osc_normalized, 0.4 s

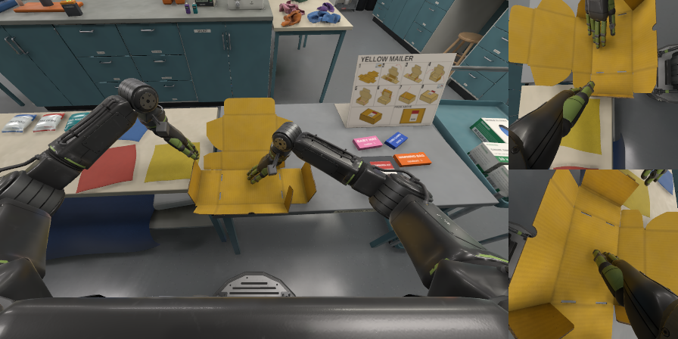R 469 -76 834, -15 -40 -90, 36 83 -43, 32, tips 55 104 74, 27 144 96, 5 157 97, -17 141 102, -40 121 88. L 476 271 946, -33 41 -85, -53 66 53, 25, tips 56 -102 77, 24 -135 106, 4 -148 108, -18 -143 99, -40 -122 85. Base. Head 0 54. Camera 94 0 1429, 59 0 -81, 0 -100 0

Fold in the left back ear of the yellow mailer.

[0.002, 0.002, -0.001, 0.000, 0.000, 0.000, 0.66, 0.000, 0.000, 0.000, 0.000, 0.000, 0.000, 0.000, -0.005, 0.007, -0.002, 0.013, -0.015, 0.000, 0.000, 0.000, 0.001, 0.002, -0.001, 0.000, 0.000, 0.000, 1.00, -0.207, 0.308, 0.009, -0.022, 0.411, 0.056, 0.016, 0.521, -0.263, 0.043, 0.584, -0.234, 0.107, 0.499, -0.158, 0.000, 0.000, 0.000, 0.000, 0.000]
